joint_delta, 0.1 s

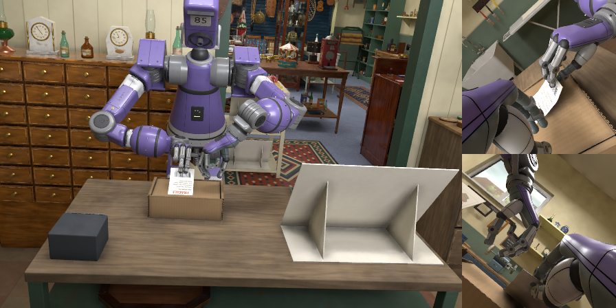R joints 68 34 -91 117 -53 -82 91, 512 -31 114, 86 1 -50, 50 12 86, 0, tips 14 45 123, 22 55 125, 4 54 124, -10 43 56. L joints 93 32 -62 79 -87 72 131, 568 65 133, 9 0 -100, -6 100 -1, 20, tips 15 -30 124, 24 -64 125, 6 -64 125, -10 -40 66. Torso joints 447. Base. Camera 1776 22 630, -94 7 -33, 5 100 7

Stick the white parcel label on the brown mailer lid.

R488498495490485500510500t497521489i498486493m501487493r500499500 L500500500500500500500499t500500500i500500500m500500500r500500500 B500500500
